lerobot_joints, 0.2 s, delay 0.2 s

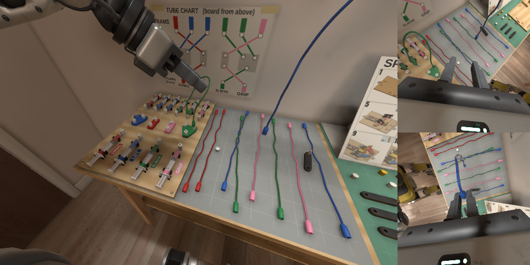R joints 145 40 -110 75 -42 103 -40, 420 -204 386, 5 30 -95, 99 -17 0, 12. L joints 119 58 -92 122 -70 56 8, 405 86 254, 35 -61 -71, -86 -50 0, 34. Torso joints 301. Base. Head 13 43. Camera 121 18 380, 71 16 -68, 22 -98 0
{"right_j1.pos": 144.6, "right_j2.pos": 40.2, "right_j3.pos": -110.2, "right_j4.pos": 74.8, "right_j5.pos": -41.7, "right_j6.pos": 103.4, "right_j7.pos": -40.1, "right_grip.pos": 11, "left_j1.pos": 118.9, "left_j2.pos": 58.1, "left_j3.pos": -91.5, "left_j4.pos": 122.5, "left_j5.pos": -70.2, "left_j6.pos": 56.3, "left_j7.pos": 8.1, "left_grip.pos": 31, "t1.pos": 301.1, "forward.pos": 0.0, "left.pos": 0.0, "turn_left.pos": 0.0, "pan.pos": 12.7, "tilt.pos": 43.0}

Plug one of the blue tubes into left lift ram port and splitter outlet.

{"right_j1.pos": 144.6, "right_j2.pos": 40.2, "right_j3.pos": -110.2, "right_j4.pos": 74.8, "right_j5.pos": -41.6, "right_j6.pos": 103.4, "right_j7.pos": -40.1, "right_grip.pos": 0, "left_j1.pos": 118.9, "left_j2.pos": 58.1, "left_j3.pos": -91.5, "left_j4.pos": 122.5, "left_j5.pos": -70.2, "left_j6.pos": 56.3, "left_j7.pos": 8.1, "left_grip.pos": 31, "t1.pos": 301.1, "forward.pos": 0.0, "left.pos": 0.0, "turn_left.pos": 0.0, "pan.pos": 12.7, "tilt.pos": 43.0}
